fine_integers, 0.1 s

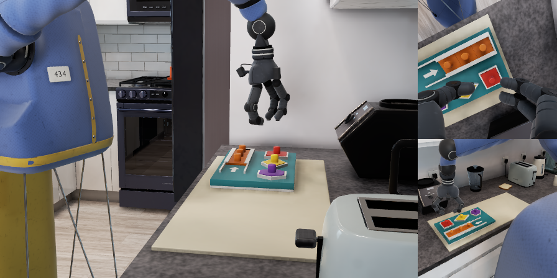R 636 252 133, 6 8 -99, 19 98 9, 45, tips 0 -35 159, 15 33 160, -15 34 160. Camera 1178 -1111 370, -46 87 -19, 88 47 0
63596,25227,13263,2980,30753,1367,4537,0,-3473,15891,1517,3266,16035,-1517,3360,15979

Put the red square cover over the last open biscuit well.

60529,23275,14841,2984,30818,1298,4536,0,-3480,15881,1517,3253,16044,-1517,3349,15988
